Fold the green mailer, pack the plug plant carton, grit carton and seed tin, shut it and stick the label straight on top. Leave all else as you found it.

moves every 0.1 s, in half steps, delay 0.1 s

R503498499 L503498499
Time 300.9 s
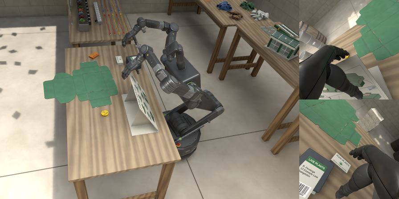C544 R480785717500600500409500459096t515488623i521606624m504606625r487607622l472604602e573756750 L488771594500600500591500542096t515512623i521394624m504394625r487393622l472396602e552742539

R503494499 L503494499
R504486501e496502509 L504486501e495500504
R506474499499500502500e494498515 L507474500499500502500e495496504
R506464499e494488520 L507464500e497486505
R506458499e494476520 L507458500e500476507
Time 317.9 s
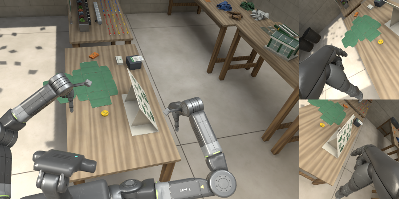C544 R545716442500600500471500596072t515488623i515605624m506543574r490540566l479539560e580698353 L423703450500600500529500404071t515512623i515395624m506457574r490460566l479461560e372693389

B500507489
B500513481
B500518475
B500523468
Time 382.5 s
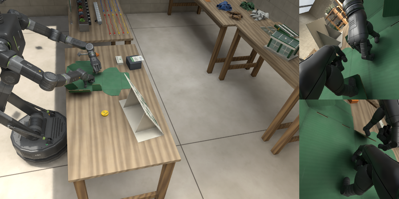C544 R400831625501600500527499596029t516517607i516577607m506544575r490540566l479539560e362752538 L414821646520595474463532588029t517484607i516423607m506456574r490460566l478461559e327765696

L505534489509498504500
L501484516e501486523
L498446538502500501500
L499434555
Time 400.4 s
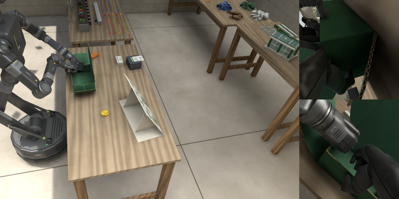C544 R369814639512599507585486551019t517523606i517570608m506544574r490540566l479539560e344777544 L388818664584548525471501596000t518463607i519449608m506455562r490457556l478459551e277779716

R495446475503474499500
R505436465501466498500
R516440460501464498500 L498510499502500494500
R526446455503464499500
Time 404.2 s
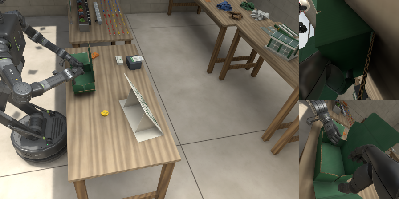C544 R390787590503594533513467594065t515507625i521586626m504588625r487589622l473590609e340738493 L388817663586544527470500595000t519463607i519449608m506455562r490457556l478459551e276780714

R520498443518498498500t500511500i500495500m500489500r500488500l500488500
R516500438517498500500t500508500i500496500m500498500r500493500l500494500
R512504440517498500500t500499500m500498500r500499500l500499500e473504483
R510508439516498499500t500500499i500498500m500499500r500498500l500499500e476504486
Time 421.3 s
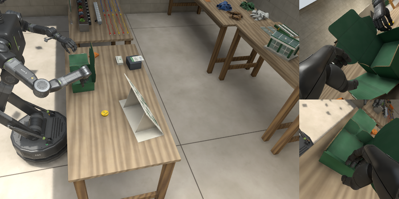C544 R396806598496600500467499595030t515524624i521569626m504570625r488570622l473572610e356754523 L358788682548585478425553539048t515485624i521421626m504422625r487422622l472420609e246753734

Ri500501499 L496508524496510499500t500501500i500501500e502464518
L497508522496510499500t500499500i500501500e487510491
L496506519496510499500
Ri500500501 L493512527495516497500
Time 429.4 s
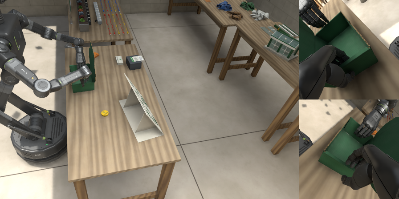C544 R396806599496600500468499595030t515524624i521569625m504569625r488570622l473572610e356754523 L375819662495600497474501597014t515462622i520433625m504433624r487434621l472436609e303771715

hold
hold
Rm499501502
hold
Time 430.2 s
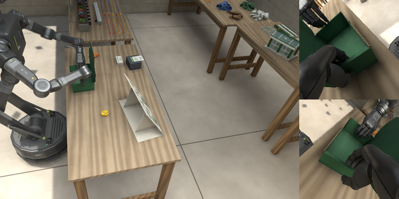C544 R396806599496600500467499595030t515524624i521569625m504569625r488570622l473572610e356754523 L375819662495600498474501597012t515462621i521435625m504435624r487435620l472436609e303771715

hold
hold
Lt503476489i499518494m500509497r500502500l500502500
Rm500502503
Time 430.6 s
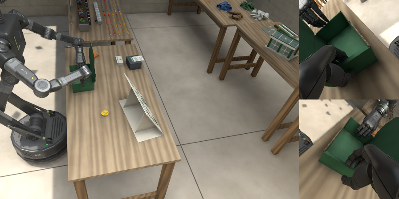C544 R396806599496600500467499595030t515524624i521569625m504569625r488570622l473572610e356754523 L375819663495600498474501596004t516459621i521440624m504439623r487437620l472438609e303771715

hold
Lt503477489i499516494m500507498r500502500l501502500
hold
Rm500503503
Rm500504503 Lt503476488i498516494m500507497r500502500l500501500
Lt502481492i499512496m500506498
Lt501494498i500504499m500502500r500501500
Lt500501500i501499500m500499500r500499500l500499500
Li500498500m500498500r500498500l500498500
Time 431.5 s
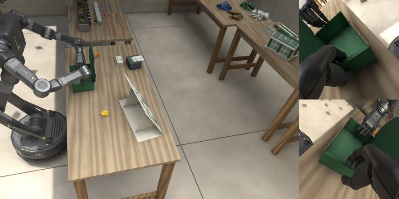C544 R396806599496600500468499595030t515524624i521569625m504569625r488570622l473572610e356754523 L375819662495600498474501596005t515460622i522440625m504440624r487440621l472441610e303771715

Lt500501500i500498500m500498500r500496500l500497500
Rm500504504 Lt500501500i500498500m500497500r500496500l500496500
Lt500508500i500495500m500494500r500493500l500492500
Rm500505504 Lt500513501i500494500l501492500
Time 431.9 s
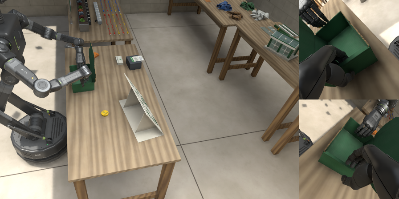C544 R396806599496600500468499595030t515524624i521569625m504568625r488570622l473572610e356754523 L375819662495600498474501596010t515462622i522437625m504437624r487436621l472437610e303771715

R498518492 Lt500512502m500495501r500496501l500492500
Lr500498501
L501494498
Rm500506503 L505468496i499499500
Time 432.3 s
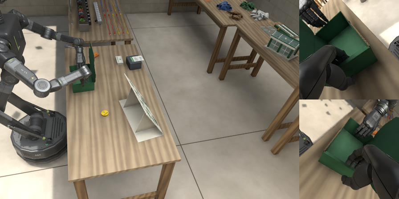C544 R396806599496600500468499595030t515524624i521569625m504569626r488570622l473572610e356754523 L375819662495600498474501596028t515475624i522431625m504431625r487431622l472428610e303771715

L508440496503500499500
L505422496
L500424500
L495446514
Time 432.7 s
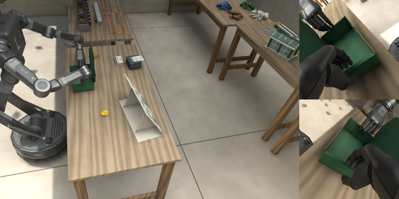C544 R396806599496600500468499595030t515524624i521569625m504570625r488570622l473572610e356754523 L376807662495600499474500596029t515475624i521431625m504431625r487430622l472428610e306767717

L493472527
L494490523
hold
hold
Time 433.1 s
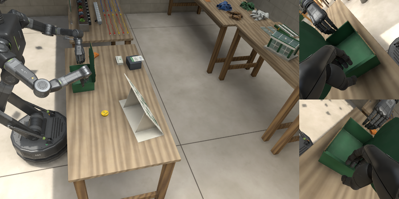C544 R396806599496600500468499595030t515524624i521569625m504569625r488570622l473572610e356754523 L375802666495600499474500596029t515475624i521431625m504431625r487430622l472428610e304765720

Rm500505503
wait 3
L501498496
hold
hold
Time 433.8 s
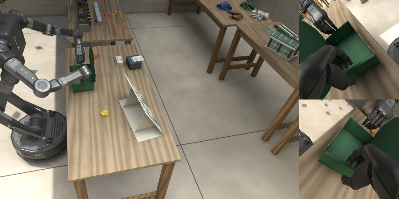C544 R396806599496600500468499595030t515524624i521569625m504570625r488570622l473572610e356754523 L375802665495600499474500596029t515475624i521431625m504431625r487430622l472428610e305766719

hold
Rm499505503 L499510502
L498518503499498502500
L498522503
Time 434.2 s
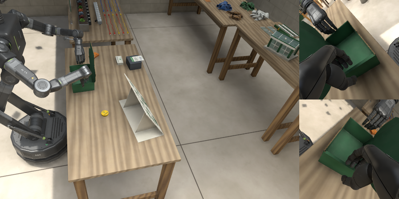C544 R396806599496600500468499595030t515524624i521569625m504570625r488570622l473572610e356754523 L375804666495600499473500596029t515475624i521431625m504431625r487430622l472428610e304766719

L499520502
L501520503
L501520503
L498526506
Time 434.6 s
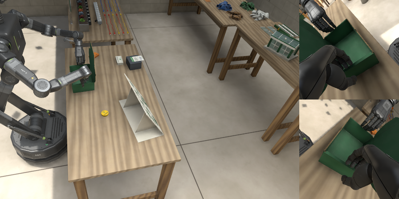C544 R396806599496600500468499595031t515524624i521569625m503570625r488570622l473572610e356754523 L375806666496600498473501596029t515475624i521431625m504432623r487430622l472428610e303767719

L497530508502500501500m500498502
Rm501503502 L498528511m500497503
L498528511m500497504
Lm500495505
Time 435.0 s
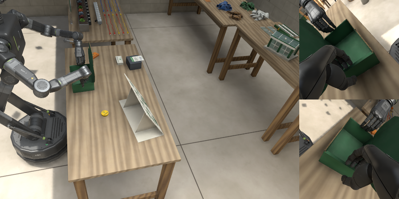C544 R396806598496600500468499595031t515524624i521569625m504571625r488570622l473572610e356754523 L375807665497600496474503596028t515475624i521430625m504433622r487430622l472428610e302768719

L498524511m500495506
Rm501502503 L497516508i501501501m500495507
L498508506m499494507
Rm501502503 L498508506i500501500
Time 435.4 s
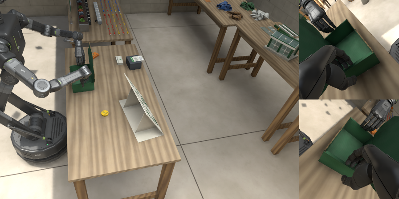C544 R396806599496600500468499595030t515524624i521569625m504570625r488570622l473572610e356754523 L375806666497600497473502596028t515475624i521431626m504433625r487430622l472428610e302767719

Rm500502503 Lm499493505
hold
Li500499500
hold
R497502493 L501500503m500493502
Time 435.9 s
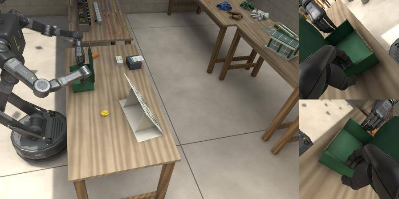C544 R396806599496600500468499595030t515524624i521569625m504569625r488570622l473572610e356754523 L374806666497600497473502596029t515475624i521431625m504432626r487430622l472428610e302767719

R497472493 L501470503
R492452480496508502500t500494500i500506500m501509501r500506500l500506500 L496454512503490502500t500505500i500495500m500489501r500495500l500495500
R481446453498524499500t500489500i500511500m500511499r500511500l500512500 L487454533502476501500t500511500i500490500m500491498r500489500l500490500
R468458427499536497500t500484500i500516500m500513498r500516500l500516500 L476472552502464501500t500516500i500485500m500490497r500484500l500485500
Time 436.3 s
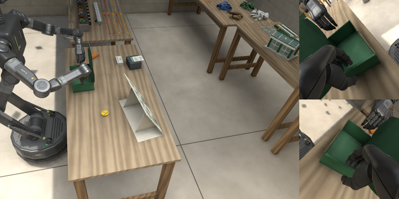C544 R395799594495600498475501597041t515520624i521574626m504577627r488575622l473577610e354751516 L374799669495600498466500594040t515479624i521426625m504421628r487426622l472424610e301764723

R462464421499540497500t500482500i500518500m500515498r500518500l500513499 L473480557501460498500t500518500i500483500m500488497r500483500l501486499
R466466423500540500500t500486500l500508498 L476482556501460498500t500514500i500486500m500489499r500486500l501490498
R470468424500540500500l500506498 L479484558502460501500t500509500r500492500l500494498
R473470423498540499500e434450420 L481486560502460501500m500497500l500496498
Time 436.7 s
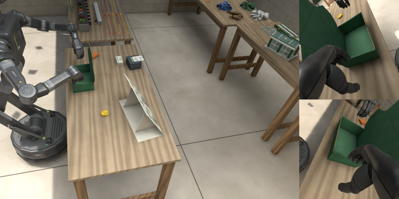C544 R389792578496600499503501600075t515502624i521592626m504592625r488592622l473589609e341745497 L369795681496600498441500581074t515497624i521408626m504408625r487408622l473409608e288760730

R473468423498540499500 L482486558500462500500l500497499
R487474428500540500500 L484486559501462498500l500499500
R513484443500538500500 L485488560503460499500l500499500
R541502472498538499500 L490492561502460501500
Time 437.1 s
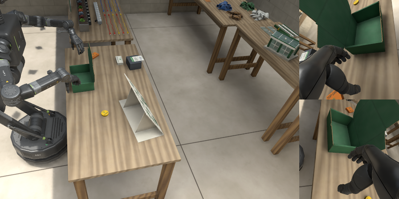C544 R387787564497600500531501595076t515501624i521592626m504592625r488593622l473594607e330735485 L366793693497600498421499561076t515499624i521408625m504408625r487407622l472406607e277755736

R561516510498540499500 L496496563502460501500
R570528539499540497500 L502500564500460500500
R571532549499540497500 L505502564501460498500
R568530549499540497500 L508506562503462499500
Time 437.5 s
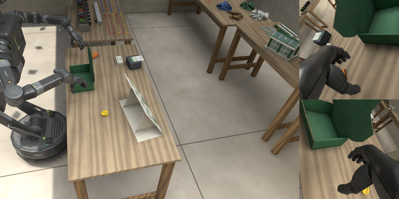C544 R400792569498600500556501583076t515501624i521592626m504592625r488593622l473594607e336741491 L365793706498600497407499536076t515499624i521408625m504408625r487407622l472406607e270749739

R566530548499540497500 L510508560503462499500
R566530548498540496500 L515510559503460499500
R568532549498540496500 L518512559500460500500
R568530549499540497500 L520514555500460500500
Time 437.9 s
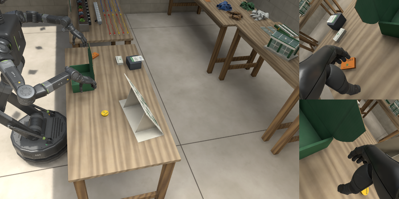C544 R414798578499600500577501563076t515501624i521592626m504592625r488593622l473594607e345749503 L368795718499600498400499509076t515499624i521408625m504408625r487407622l472406607e269749739

R567530551499540497500 L520514555503460499500
R552524541498532499500 L523516555503460499500
R527512521 L524516553503460499500
L522516552503460499500
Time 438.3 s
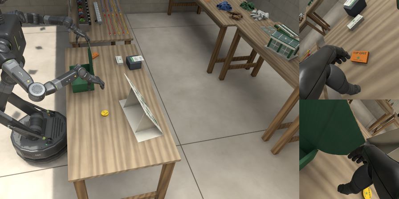C544 R424803587499600500589501546076t515501624i521592626m504592625r488593622l473594607e352754515 L373799730499600498402499480076t515499624i521408625m504408625r487407622l472406607e272753737

R498498496499500497500 L521512551503460499500
L520512552503460499500
L521514554503460499500
L517512543503470499500
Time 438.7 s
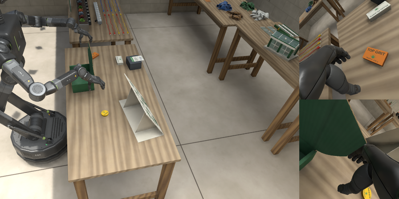C544 R424803586500600499589500546076t515501624i521592626m504592625r488593622l473594607e351755515 L377802742499600499412499453076t515499624i521408625m504408625r487407622l472406607e277758734

L508506520501486498500
hold
hold
hold
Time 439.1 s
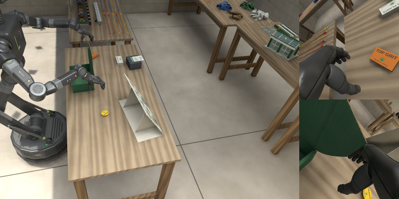C544 R424803586500600499589500546076t515501624i521592626m504592625r488593622l473594607e351755515 L379803744500600499415500448076t515499624i521408625m504408625r487407622l472406607e278759733

hold
hold
L498496499
R499500497
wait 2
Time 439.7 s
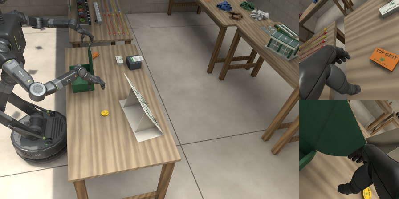C544 R424803586500600499589500546076t515501624i521592626m504592625r488593622l473594607e351755515 L379803744500600500415500448076t515499624i521408625m504408625r487407622l472406607e278759733

R497498498
hold
B501500499
B507502491
B518504476
B532507458
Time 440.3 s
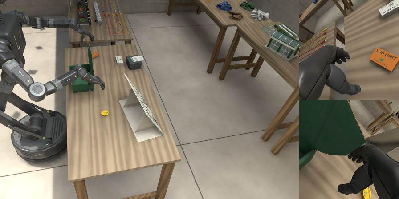C544 R424803584500600499590500544076t515501624i521592626m504592625r488593622l473594607e351755514 L381802743501600500414500449076t515499624i521408625m504408625r487407622l472406607e285759735

B543509444
B549510435
B552510432
B551510433
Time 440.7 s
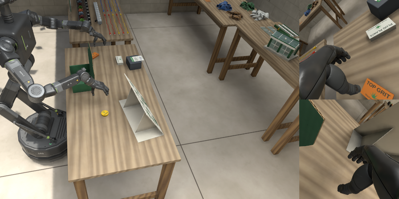C544 R437803567500600499596501529076t515501624i521592626m504592625r488593622l473594607e352755510 L421803731500600499407500464076t515499624i521408625m504408625r487407622l472406607e326759738

L493492495 B545509440
B536507452
B524505468
B511502485
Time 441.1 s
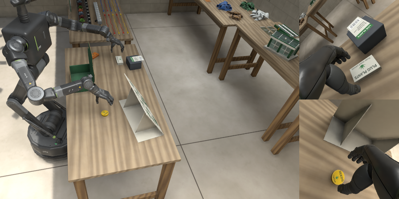C544 R445804548499600499599501513076t515501624i521592626m504592625r488593622l473594607e351755505 L456803712499600500402499480076t515499624i521408625m504408625r487407622l472406607e359759736

hold
hold
hold
hold
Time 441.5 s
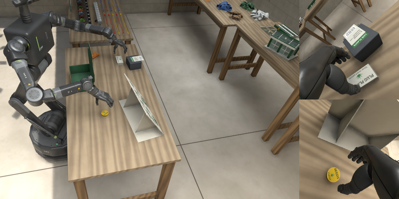C544 R444803546500600499599500511076t515501624i521592626m504592625r488593622l473594607e351755505 L457802710500600500402500481076t515499624i521408625m504408625r487407622l472406607e360759736

hold
hold
hold
hold
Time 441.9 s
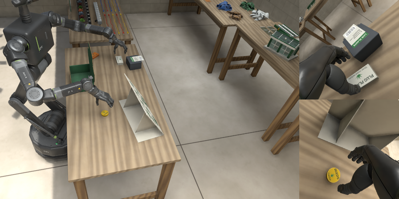C544 R445803546500600499599501511076t515501624i521592626m504592625r488593622l473594607e352755505 L458803710500600500402500481076t515499624i521408625m504408625r487407622l472406607e361759735

R493532503 L491524503
R494568505 L487554505
R494588505500498500500 L489574505500498500500
R497578501501498498500 L496568502
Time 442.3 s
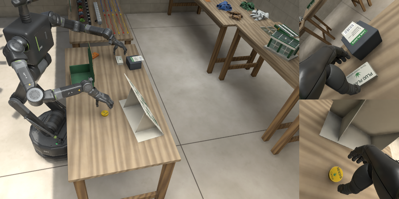C544 R444812547499600499599501511076t515501624i521592626m504592625r488593622l473594607e351759508 L457810711500600500402500481076t515499624i521408625m504408625r487407622l472406607e358762734

R498552499 L497546498
hold
hold
L497496501
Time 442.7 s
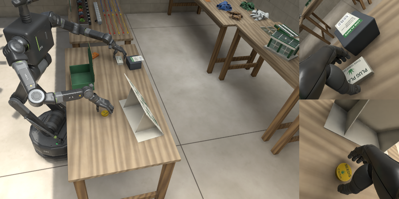C544 R444821547500600500599500512076t515501624i521592626m504592625r488593622l473594607e350762509 L457818711500600499402500481076t515499624i521408625m504408625r487407622l472406607e358765733

hold
hold
hold
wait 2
L500518500
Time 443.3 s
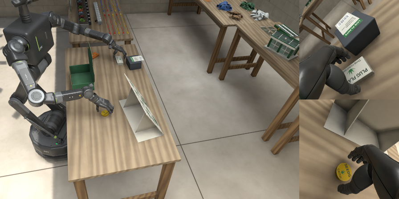C544 R444821547500600500599500512076t515501624i521592626m504592625r488593622l473594607e350762509 L456818711500600500402500481076t515499624i521408625m504408625r487407622l472406607e358764733

L500538500503502499500t500497500i500502500m500503500r500502500l500502501
L498538499t500496500i500501500m500501500r500503500l500503501
L498522499t500488501i500506501m500503500r500503500
L498508499t500499500i500501500m500501500
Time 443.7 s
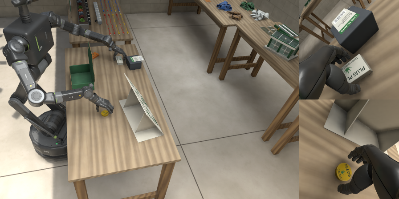C544 R444821547500600500599500512076t515501624i521592626m504592625r488593622l473594607e350762509 L457824711500600501402500482072t515496624i521409625m504409625r487409622l472408608e358767731

L498502499t500493500i500504500m500503500
Lt500504499i500500499m500501500
Lt500503500
hold
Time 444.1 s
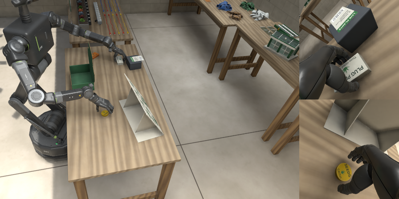C544 R444821547500600500599500512076t515501624i521592626m504592625r488593622l473594607e350762509 L457825711500600501402500481065t515492624i521412625m504411625r487410622l472409608e358767730

Lt500495500i500505500m500505500r500504500l500508501
Lt500495500i500506500
Lt500496500i500506500m500505500r500504500
Lt500496500i500505500m500505500r500505500l500504500
